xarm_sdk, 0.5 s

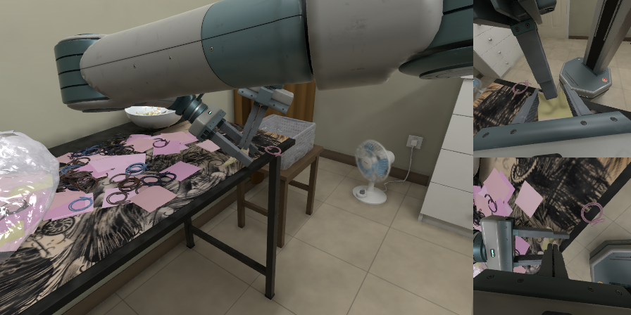R 528 363 813, -1 38 -92, -31 -88 -36, 2. L 521 351 782, -28 -74 -61, -94 35 0, 60. Camera -175 457 1136, 89 -9 -46, -11 -99 -2
right.set_servo_cartesian([527.8, 363.1, 813.4, -158.5, 7.2, -16.9])
right.set_gripper_position(10)
left.set_servo_cartesian([521.4, 351.1, 781.9, 179.9, -52.1, -110.6])
left.set_gripper_position(401)

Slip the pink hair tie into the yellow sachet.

right.set_servo_cartesian([528.3, 363.6, 815.8, -158.6, 7.2, -16.9])
right.set_gripper_position(83)
left.set_servo_cartesian([521.3, 351.1, 781.8, 180.0, -51.9, -110.7])
left.set_gripper_position(400)
